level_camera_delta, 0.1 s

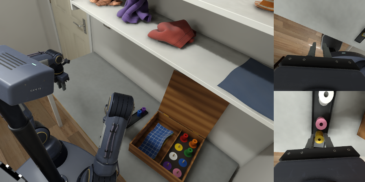R -60 999 619, 1 100 0, 81 0 -59, 33. L -383 793 782, 0 100 0, 88 0 -48, 23. Base. Camera 1835, 7 70 71, 99 -10 0

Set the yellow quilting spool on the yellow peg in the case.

R500500500500500500495 B500500500
